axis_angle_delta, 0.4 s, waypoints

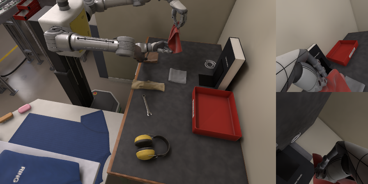R 744 78 1100, 88 -46 10, 46 89 0, 0, tips 17 44 136, 27 51 135, 7 54 137, -11 52 131. L 754 103 1280, 8 -14 -99, -86 49 -14, 0, tips 18 -48 132, 24 -61 135, 6 -59 134, -11 -57 131. Base. Camera 689 -902 1820, -12 61 -78, 98 19 -1

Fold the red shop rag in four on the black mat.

right position: -1.5 -1.8 1.4; rotation: 0.49 0.83 -0.27 6.4; thumb: 0.3 2.7 -1.1; index: -0.6 -1.2 -0.5; middle: -0.1 -1.0 -0.5; ring: 0.0 0.0 0.0
left position: 0.4 0.1 0.0; rotation: 0.18 -0.27 -0.95 3.4; gripper: 0.1; thumb: 0.1 -1.4 -0.6; index: -0.2 1.1 -0.4; middle: 0.0 0.3 -0.2; ring: 0.0 0.0 0.0
base: 0.0 0.0 0.0
